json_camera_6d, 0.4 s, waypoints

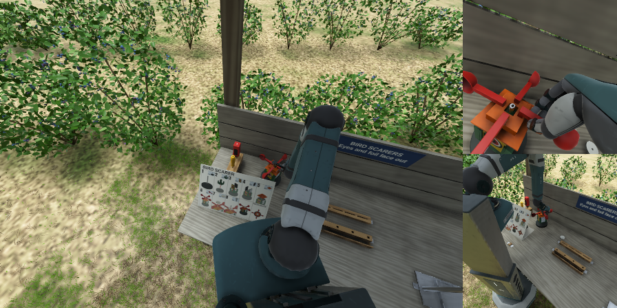R 311 91 1031, -22 40 89, 70 -57 43, 7, tips 15 34 124, 20 56 125, 4 57 125. Base. Camera 1051, 0 -60 -80
{"arm": {"position": [0.311, 0.091, 1.031], "rotation": [-0.678, -0.719, 0.154, 0.701, -0.569, 0.429], "gripper": 0.007, "thumb": [0.015, 0.034, 0.124], "index": [0.020, 0.056, 0.125], "middle": [0.004, 0.057, 0.125]}, "base": [0.000, 0.000, 0.000]}

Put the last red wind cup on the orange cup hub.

{"arm": {"position": [0.310, 0.095, 1.036], "rotation": [-0.665, -0.732, 0.148, 0.711, -0.560, 0.425], "gripper": 0.000, "thumb": [0.015, 0.046, 0.121], "index": [0.020, 0.049, 0.123], "middle": [0.004, 0.053, 0.124]}, "base": [0.000, 0.000, 0.000]}
